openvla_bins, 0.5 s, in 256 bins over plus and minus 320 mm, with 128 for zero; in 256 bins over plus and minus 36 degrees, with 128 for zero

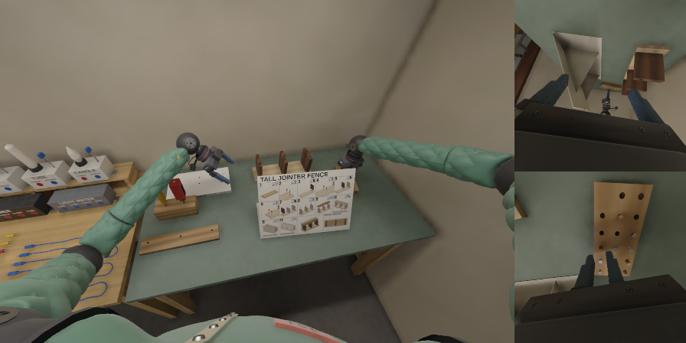R 471 16 1045, 0 67 74, 98 -14 13, 22. L -122 -2 854, 70 51 50, 6 -74 67, 110. Base. Camera 860, 0 -67 -74

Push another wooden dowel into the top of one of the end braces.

128 134 138 128 128 128 50 128 128 128 128 128 128 254 128 128 128
